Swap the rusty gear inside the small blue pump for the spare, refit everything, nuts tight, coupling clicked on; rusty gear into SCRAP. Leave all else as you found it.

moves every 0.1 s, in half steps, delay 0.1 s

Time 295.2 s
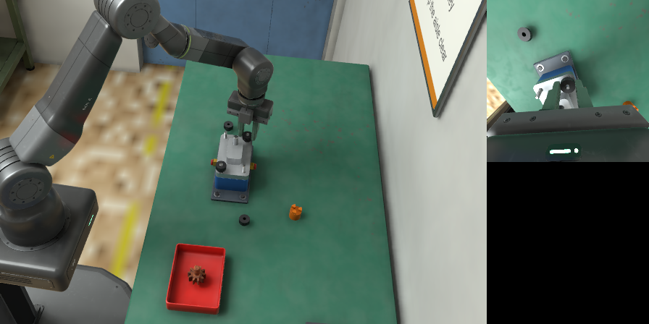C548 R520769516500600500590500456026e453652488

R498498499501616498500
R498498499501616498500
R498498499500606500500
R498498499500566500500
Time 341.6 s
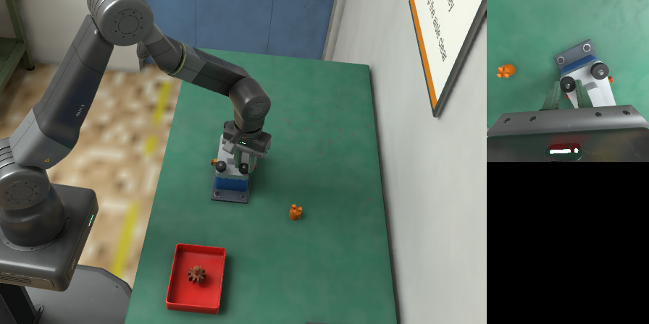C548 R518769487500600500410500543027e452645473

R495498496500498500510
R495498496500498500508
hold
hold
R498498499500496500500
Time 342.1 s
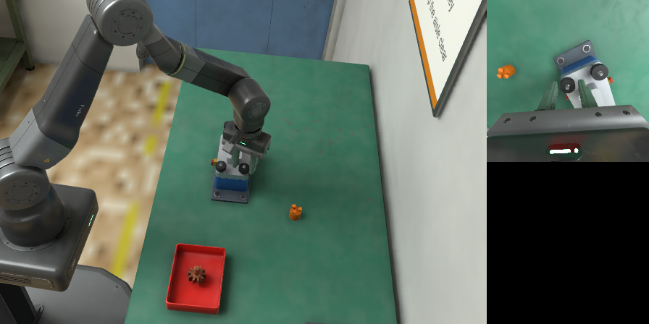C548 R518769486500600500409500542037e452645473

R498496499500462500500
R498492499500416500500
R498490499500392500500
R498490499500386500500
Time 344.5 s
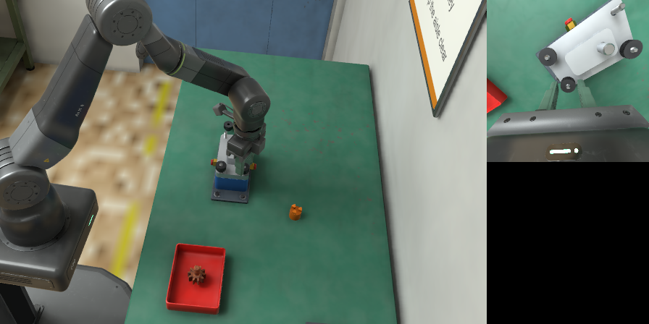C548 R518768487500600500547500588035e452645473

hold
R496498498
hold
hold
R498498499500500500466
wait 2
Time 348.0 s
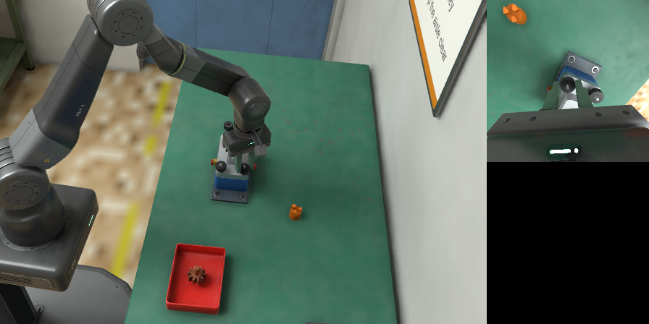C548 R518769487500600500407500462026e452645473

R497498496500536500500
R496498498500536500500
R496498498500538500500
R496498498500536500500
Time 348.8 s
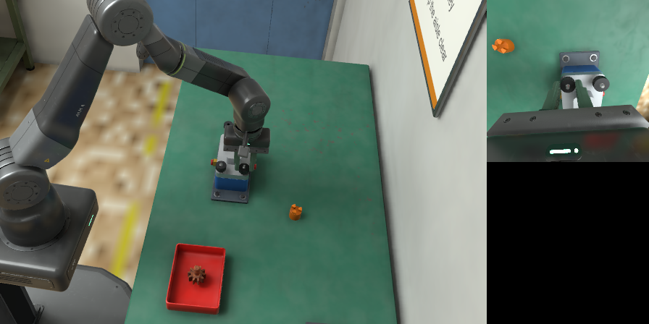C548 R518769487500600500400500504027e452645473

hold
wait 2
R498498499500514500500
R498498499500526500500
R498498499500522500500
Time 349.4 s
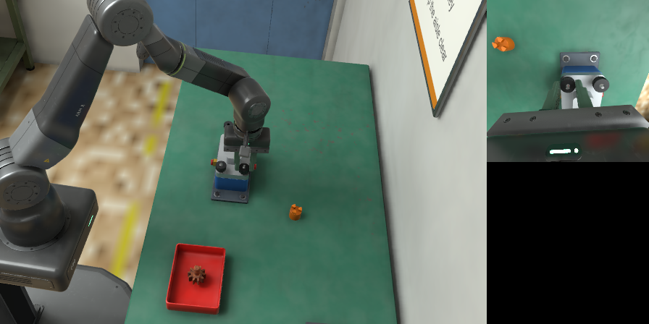C548 R518769487500600500400500503027e452645473

R496498498501512498500
hold
hold
R497498496500504500515
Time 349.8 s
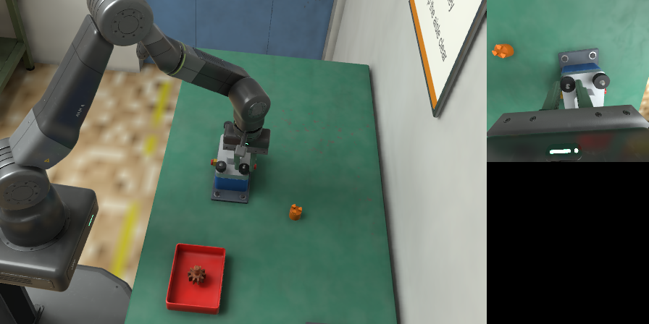C548 R518769487500600500401500512027e452645473

hold
hold
hold
R498498499
hold
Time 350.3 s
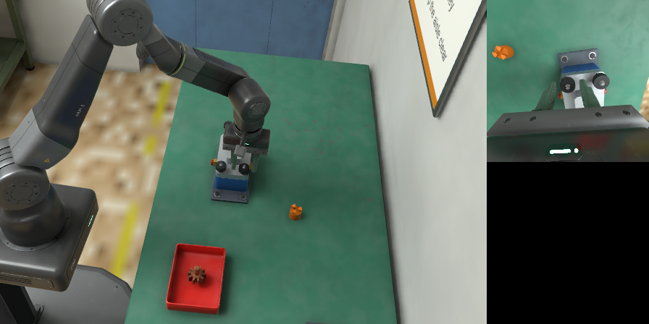C548 R518769487500600500401500513042e452645473

R498496499
R498478499
R497458501500498500500
R494448513500490500500
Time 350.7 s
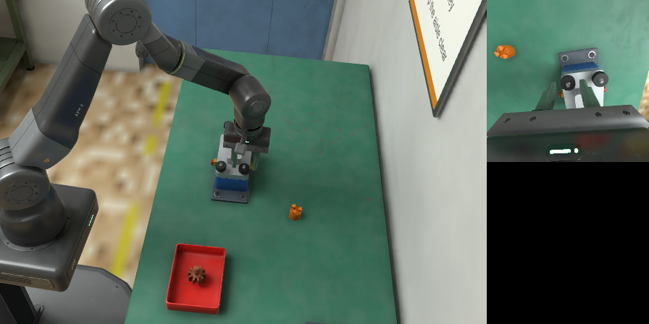C548 R518766487500600500401500513042e451645473

R491450531500476500500
R485466564500450500500
R480482592500426500500
R476496608500414500500
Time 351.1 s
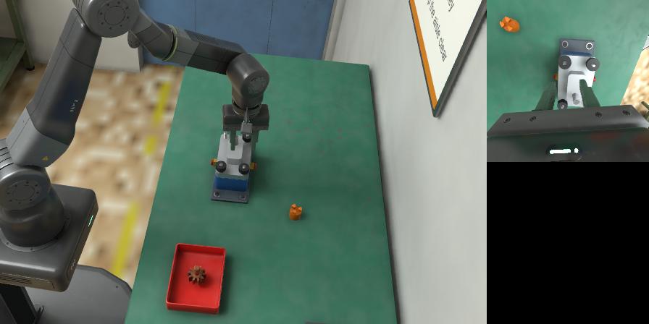C548 R516757497500600500401500485042e446641474

R476504613500410500500
R477518611500412500500
R477534607502414501500
R478554596502422501500
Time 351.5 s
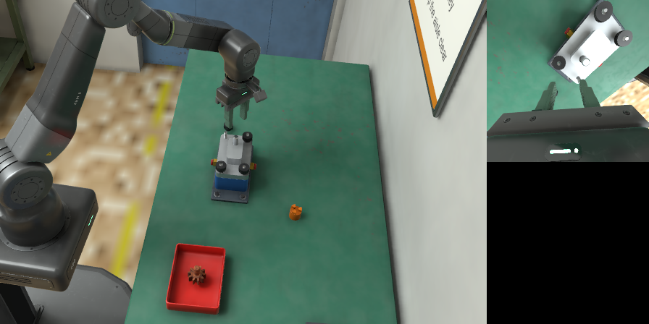C548 R511760522500600499432500427042e444645486

R480568586500432500500
R485574573500442500500
R487570558503454499500
R491552538503470499500
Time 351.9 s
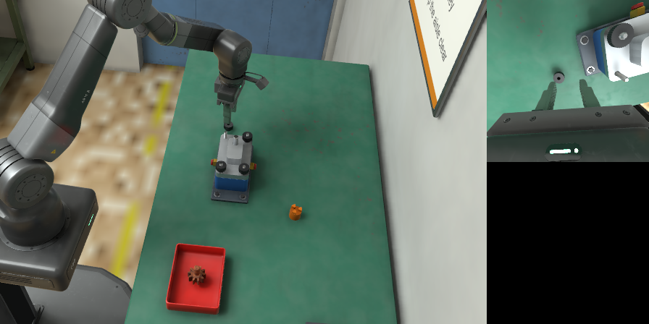C548 R508775540500600499475499403042e447656500

R492530521500482500500
R496512507500490500500
hold
R498498499
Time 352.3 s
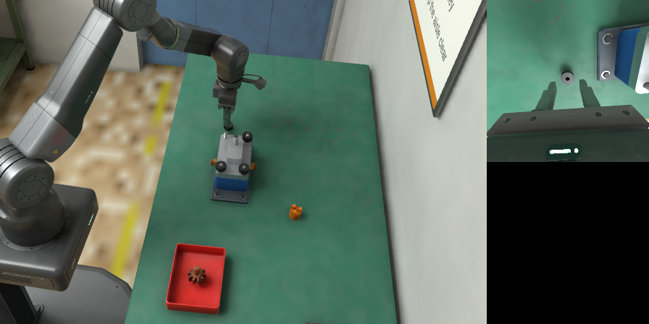C548 R507781545500600499487500401042e449661506

hold
hold
hold
R502514496502502501500
R502530496
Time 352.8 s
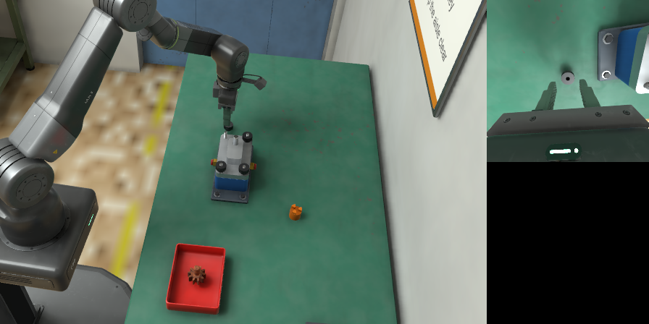C548 R507781545500600500487500401042e449661506

R502534496500502500500
R501526498
R498514499
hold
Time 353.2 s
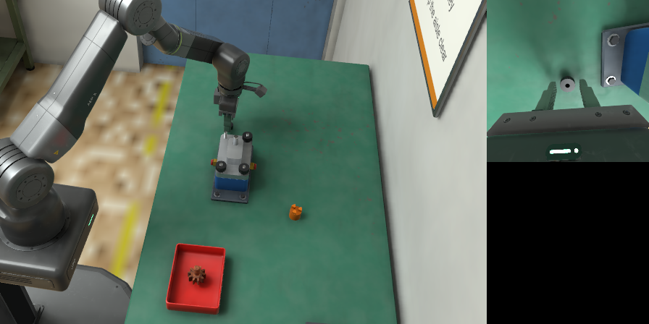C548 R508788544500600500486500401042e451665507

hold
hold
R499498497501500498460
R499498497501500498460
R498498499500500500460
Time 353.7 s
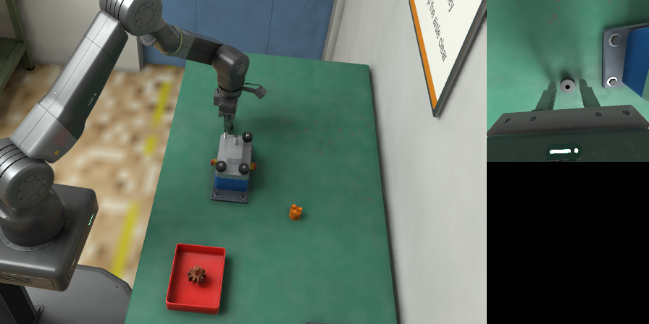C548 R507789544500600500486500401042e451665508

hold
R498498499
R498498499500500500490
R498494499500500500490
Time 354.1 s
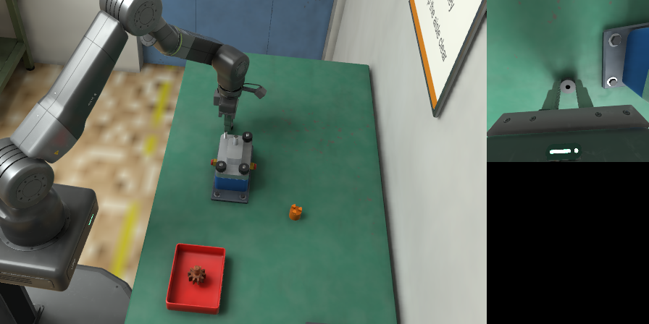C548 R507789545500600500486500401027e451665508

R499474497500500500490
R498450495501496498500
R495430478500470500500
R495418460500440500500
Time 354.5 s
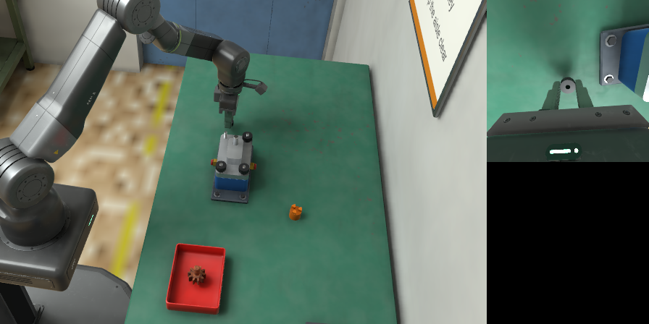C548 R508783544500600500487500401027e450662506

R494416444500414500500
R492422434500398500500
R491436431500390500500
R493448432498390499500
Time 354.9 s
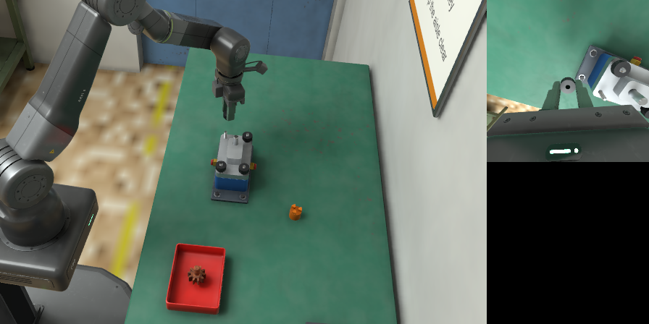C548 R506766533500600501545501411027e444650495

R494458435498396499500
R495468442498408499500
R496488458498434499500
R496508476498460499500
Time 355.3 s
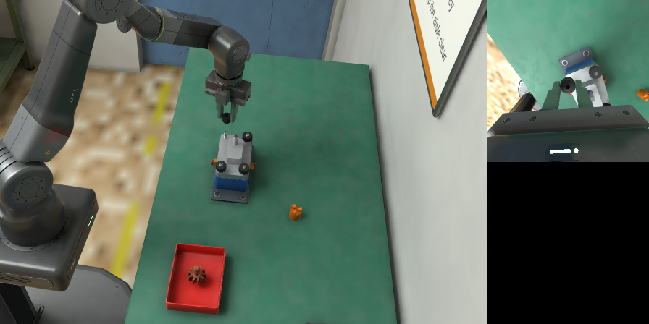C548 R505757520500600501595500467027e440642485

R498522490500482500500
R498528495500494500500
R499518497
hold
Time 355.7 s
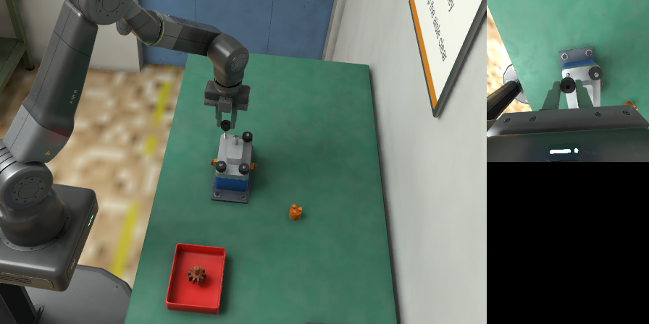C548 R505761517500600500599500486027e441643484

hold
hold
R498502499
R498508499
R498510499
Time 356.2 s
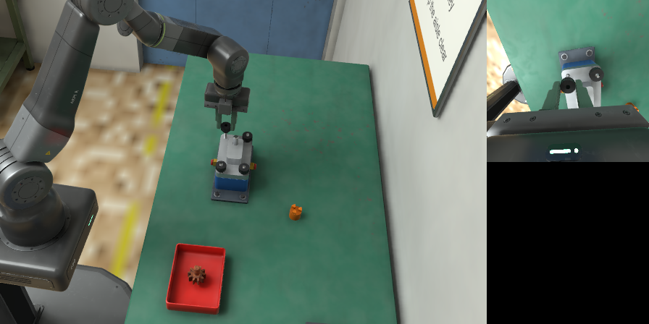C548 R505762517500600500599500486027e442643485

R498508499
R496506498
R496508498
R498508499
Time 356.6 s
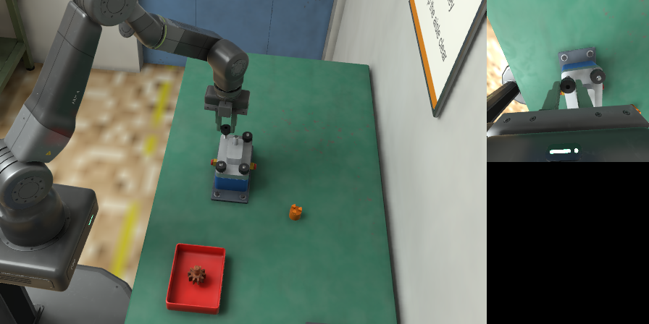C548 R505765517500600500599500486027e442644486

R498508499
R498508499
R499508497
R497508496
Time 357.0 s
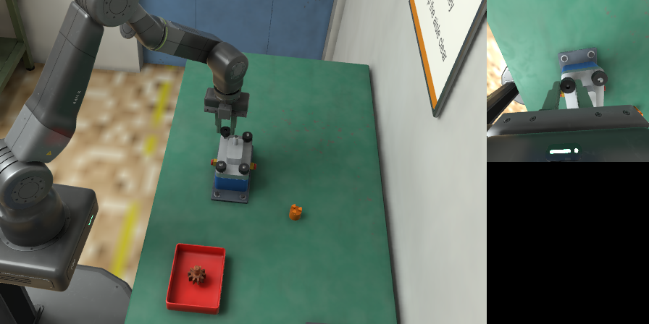C548 R505767517500600500599500486027e443645487

R496508498
R498504499
hold
hold
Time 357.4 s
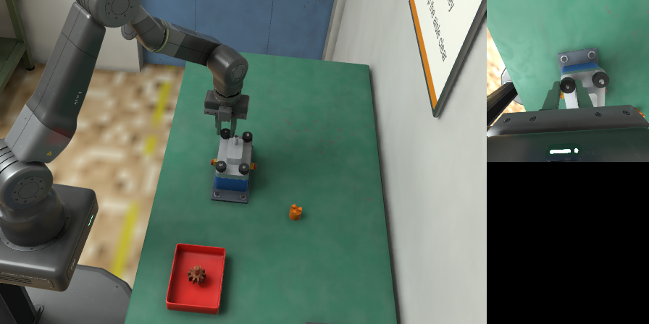C548 R505768517500600500599500486027e444646487

R498502499500548500500
R496502498502596501500
R496504498502612501500
R496504498501614503500
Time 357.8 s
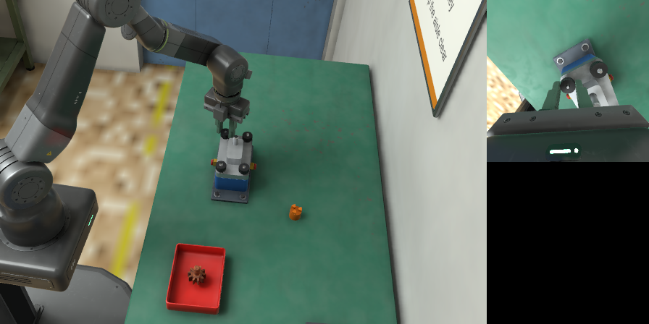C548 R505768517501600501583500444027e444646487

R496504498501616503500
R495504497501618503500
R495504497501616503500
R494504499502614501500
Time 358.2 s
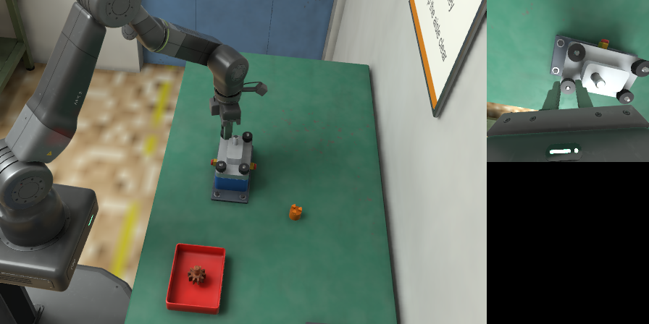C548 R506768517500600500512500401027e444646487

R494504499502616501500
R496504500501616503500
R496504500502614501500
R496504500502614501500
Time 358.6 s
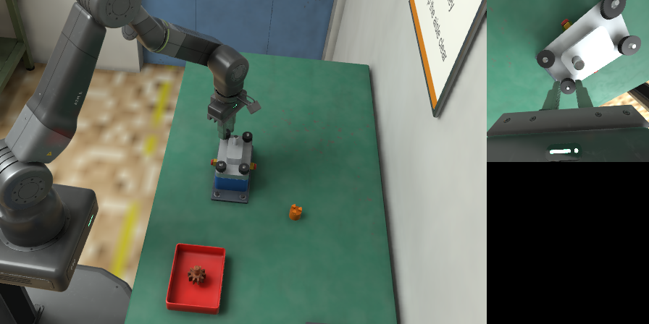C548 R505768517500600500433500426027e444646487

R496504503502614501500
R496504503502616501500
R497504501502616501500
R499504502502606501500
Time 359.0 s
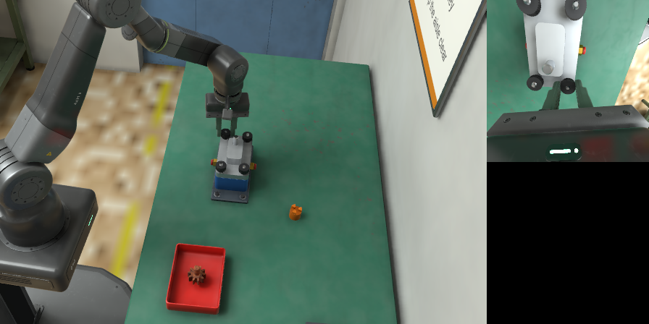C548 R505768516500600500400500502027e444646487

R499504502502566501500
R499504502500526500500
hold
hold
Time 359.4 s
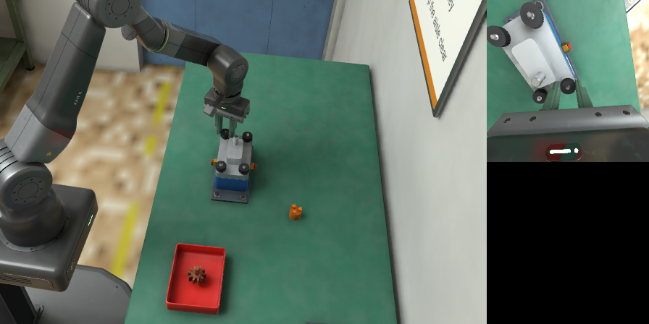C548 R505768516500600500409500541027e444646487

R498498499500500500500
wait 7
R499498497500500500510
R499498497500500500508
hold
hold
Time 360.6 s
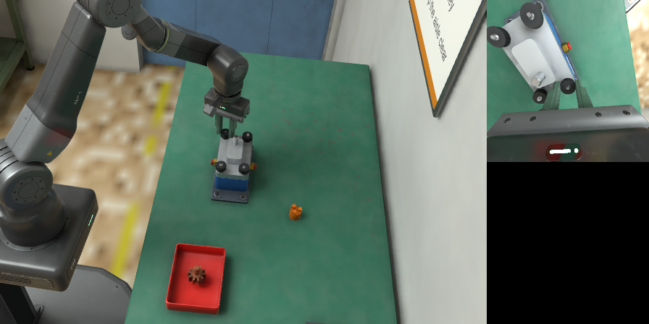C548 R505768516500600499409500542027e444646487

hold
hold
hold
R497496501503470499500
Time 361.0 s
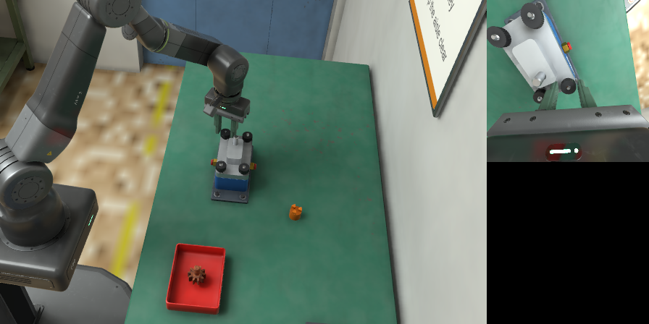C548 R505768516500600499409500542035e444646487

R497492501503426499500
R497490501500400500500
R498492499500392500500
R498492499500390500500
